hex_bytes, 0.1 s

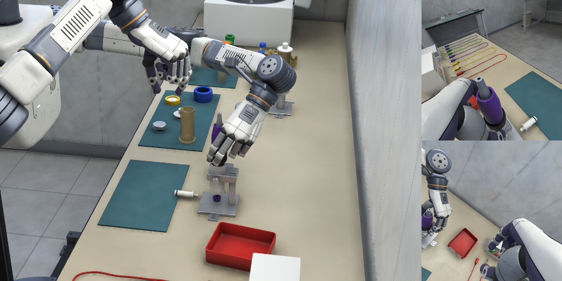R -70 522 1179, 0 100 0, 99 0 -15, 15, tips 15 26 124, 15 68 125, 6 44 74, -10 40 66, -22 39 59. L 36 753 1341, -38 91 14, 36 1 93, 47, tips 15 -16 124, 24 -77 125, 6 -77 125, -10 -40 66, -21 -39 60. Camera 897, 1 47 88, 100 -2 0

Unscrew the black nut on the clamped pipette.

7FF800800800800800D768008008008008008008008008008008008008008008008007FF8008008008009608037BE80080083F80080083F800800800800800800800
